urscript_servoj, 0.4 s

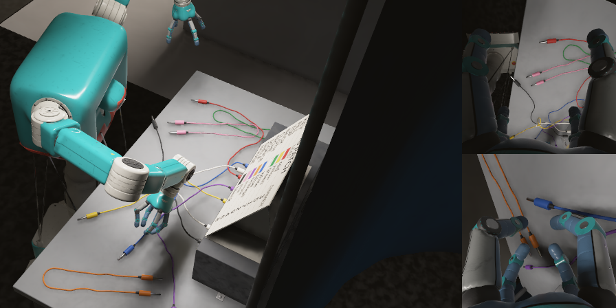R joints 94 53 -112 110 98 -98 53, 344 -349 80, -33 -62 -71, 86 11 -50, 40, tips 0 -26 123, 26 0 123, 0 27 123, -26 0 123. L joints 157 107 -130 137 113 -88 -82, 289 353 297, 16 0 -99, 69 71 11, 126, tips 0 73 123, 73 0 123, 0 -73 123, -72 0 123. Torso joints 465. Base. Camera 590 -1265 1513, -2 67 -74, 98 18 13
servoj([1.6352, 0.9291, -1.9518, 1.9172, 1.7036, -1.7109, 0.9304]) # right
rq_move(175) # right
set_thumb([0.000, -0.026, 0.123]) # right
set_index([0.026, 0.000, 0.123]) # right
set_middle([0.000, 0.027, 0.123]) # right
set_ring([-0.026, 0.000, 0.123]) # right
servoj([2.7453, 1.8701, -2.2709, 2.3974, 1.9760, -1.5408, -1.4322]) # left
rq_move(0) # left
set_thumb([0.000, 0.073, 0.123]) # left
set_index([0.073, 0.000, 0.123]) # left
set_middle([0.000, -0.073, 0.123]) # left
set_ring([-0.072, 0.000, 0.123]) # left
set_torso([0.465])
set_base([0.000, 0.000, 0.0000])

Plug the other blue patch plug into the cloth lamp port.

servoj([1.5384, 1.0253, -2.0291, 2.0088, 1.5364, -1.6223, 0.9437]) # right
set_index([0.027, 0.000, 0.123]) # right
set_ring([-0.073, 0.000, 0.123]) # left
set_base([0.000, 0.000, 0.0003])
